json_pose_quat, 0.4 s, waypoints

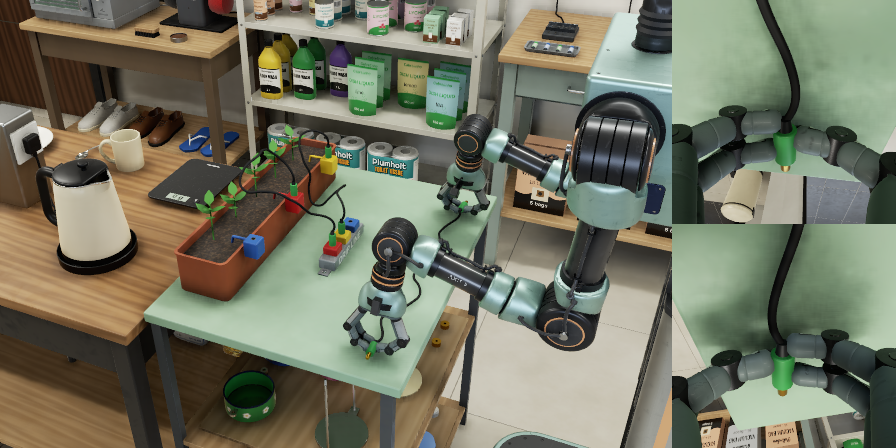R 407 -282 830, 10 -18 -98, 99 -3 11, 7, tips 0 -14 128, 12 9 129, -12 11 130. L 424 253 831, 11 17 -98, -99 3 -10, 7, tips 0 14 128, 12 -9 129, -12 -11 130. Base. Camera 32 1254 1827, 35 -76 -55, -91 -41 -2
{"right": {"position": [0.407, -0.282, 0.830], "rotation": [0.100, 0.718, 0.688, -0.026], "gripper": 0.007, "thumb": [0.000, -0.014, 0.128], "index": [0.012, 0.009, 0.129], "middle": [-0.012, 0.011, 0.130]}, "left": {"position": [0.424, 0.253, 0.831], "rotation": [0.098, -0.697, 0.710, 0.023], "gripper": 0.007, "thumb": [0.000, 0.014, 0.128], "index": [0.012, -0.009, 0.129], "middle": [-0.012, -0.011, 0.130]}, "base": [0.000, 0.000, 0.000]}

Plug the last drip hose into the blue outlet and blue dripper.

{"right": {"position": [0.435, -0.255, 0.871], "rotation": [0.015, 0.737, 0.669, 0.090], "gripper": 0.000, "thumb": [0.000, 0.003, 0.118], "index": [0.012, -0.005, 0.122], "middle": [-0.012, -0.004, 0.121]}, "left": {"position": [0.462, 0.238, 0.883], "rotation": [0.028, -0.732, 0.672, -0.105], "gripper": 0.000, "thumb": [0.000, -0.003, 0.117], "index": [0.012, 0.005, 0.122], "middle": [-0.012, 0.006, 0.121]}}
